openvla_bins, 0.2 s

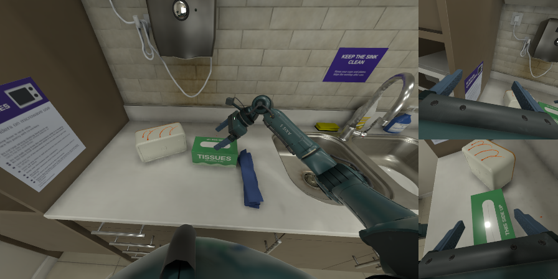R 37 -9 579, -70 51 50, 9 -63 77, 110. L -455 -72 154, -20 -49 85, 98 -5 21, 110. Base. Head -9 40. Camera 494, 0 -76 -64

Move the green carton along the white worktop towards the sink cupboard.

121 138 137 128 129 129 255 128 128 128 128 128 128 255 128 128 128 128 128
